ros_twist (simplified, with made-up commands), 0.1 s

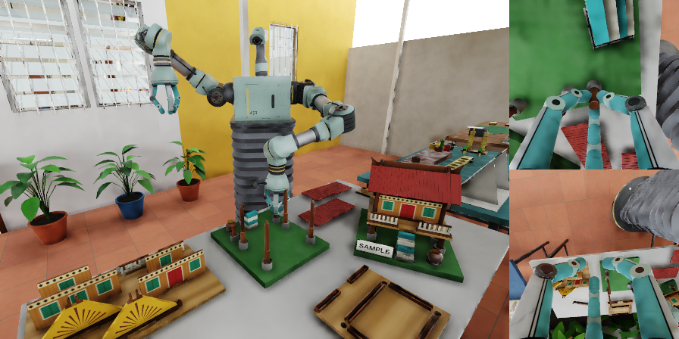R 375 -364 440, 0 0 -100, 0 100 0, 29, tips 0 -23 147, 20 11 147, -20 11 147. L 487 30 72, 0 0 -100, -62 -79 0, 10, tips 0 13 146, 12 -6 146, -11 -6 146. Base. Camera 1331 -58 530, -94 1 -33, 2 100 -2

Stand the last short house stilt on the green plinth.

right_twist: {linear: {x: 0.000, y: 0.000, z: 0.000}, angular: {x: 0.00, y: 0.00, z: 0.00}}
right_gripper: {position: 0.030}
right_thumb: {thumb_x: 0.000, thumb_y: 0.000, thumb_z: 0.000}
right_index: {index_x: 0.000, index_y: 0.000, index_z: 0.000}
right_middle: {middle_x: 0.000, middle_y: 0.000, middle_z: 0.000}
left_twist: {linear: {x: 0.000, y: 0.000, z: 0.006}, angular: {x: 0.00, y: 0.00, z: 0.00}}
left_gripper: {position: 0.000}
left_thumb: {thumb_x: 0.000, thumb_y: 0.050, thumb_z: 0.010}
left_index: {index_x: 0.050, index_y: -0.050, index_z: 0.030}
left_middle: {middle_x: -0.050, middle_y: -0.040, middle_z: 0.030}
cmd_vel: {linear: {x: 0.000, y: 0.000}, angular: {z: 0.00}}
